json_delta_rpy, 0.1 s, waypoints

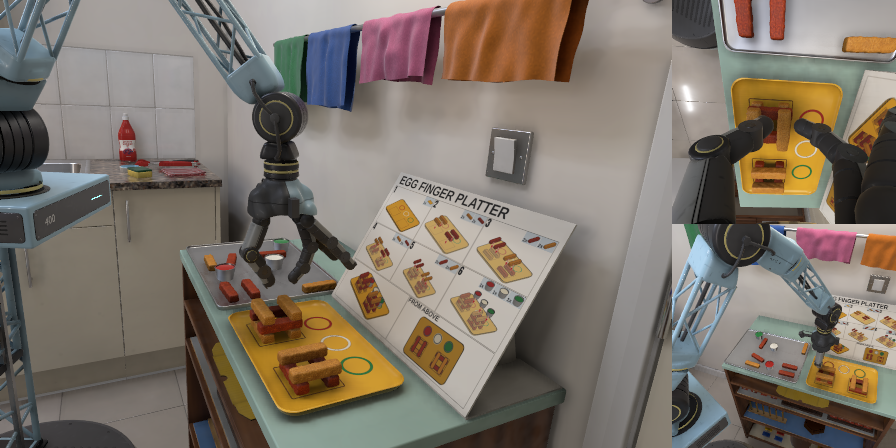R 630 -164 959, 2 0 -100, 91 41 2, 25, tips 0 -26 176, 30 122 159, 0 23 178, -30 125 157. Camera 672 -961 1277, 6 96 -27, 100 -5 5

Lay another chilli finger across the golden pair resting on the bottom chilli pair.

{"arm": {"position": {"x": -34.3, "y": 72.1, "z": -6.2}, "rotation": {"roll": 0.1, "pitch": 0.1, "yaw": 0.1}, "grip": 0.16, "thumb": {"thumb_x": 0.0, "thumb_y": 0.1, "thumb_z": 0.0}, "index": {"index_x": 0.0, "index_y": 2.4, "index_z": -2.3}, "middle": {"middle_x": 0.0, "middle_y": -0.4, "middle_z": 0.0}, "ring": {"ring_x": 0.0, "ring_y": -0.5, "ring_z": 1.1}}}
